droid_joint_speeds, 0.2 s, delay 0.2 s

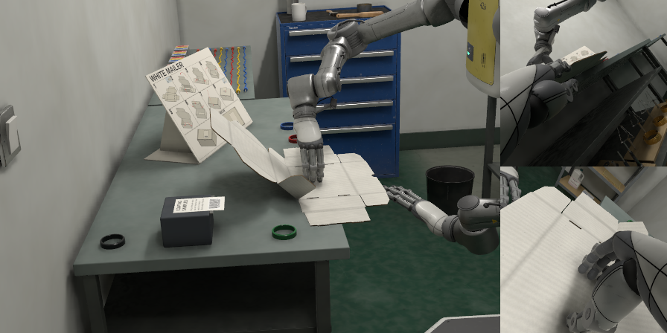R joints 58 44 -75 108 79 -46 -21, 543 -28 898, 1 0 -100, -3 100 0, 59, tips 13 14 134, 25 89 135, 6 89 135, -11 90 131. L joints -25 33 -29 114 125 -21 -113, 315 82 770, 47 -56 -68, -44 52 -73, 39, tips 30 -105 101, 29 -155 104, 4 -166 110, -19 -156 105. Torso joints 815. Base. Camera 687 1707 1580, 2 -94 -35, -100 1 -6

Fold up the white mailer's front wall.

[0.00, 0.01, 0.00, 0.01, 0.01, 0.00, 0.00, 0.44, 0.000, -0.007, 0.000, 0.000, 0.000, 0.000, 0.000, 0.000, 0.000, 0.000, 0.000, 0.000, 0.01, -0.01, -0.01, 0.02, -0.08, 0.02, 0.08, 0.62, 0.000, 0.000, 0.000, 0.000, 0.000, 0.000, 0.000, 0.000, 0.000, 0.000, 0.000, 0.000, -0.004, 0.000, 0.000, 0.00]
